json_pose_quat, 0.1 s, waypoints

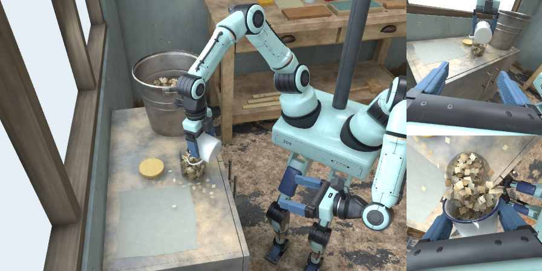R 381 -271 957, -6 11 -99, -100 -6 6, 81. L 401 53 960, 3 -98 -21, -100 -3 0, 94. Camera 1086 274 1748, -61 -47 -64, -59 81 -3
{"right": {"position": [0.381, -0.271, 0.957], "rotation": [0.016, -0.725, 0.686, 0.060], "gripper": 0.081}, "left": {"position": [0.401, 0.053, 0.960], "rotation": [0.436, 0.558, -0.541, 0.454], "gripper": 0.094}}

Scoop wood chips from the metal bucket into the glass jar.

{"right": {"position": [0.382, -0.276, 0.959], "rotation": [0.072, -0.721, 0.679, 0.120], "gripper": 0.071}, "left": {"position": [0.400, 0.053, 0.960], "rotation": [0.435, 0.558, -0.542, 0.453]}}
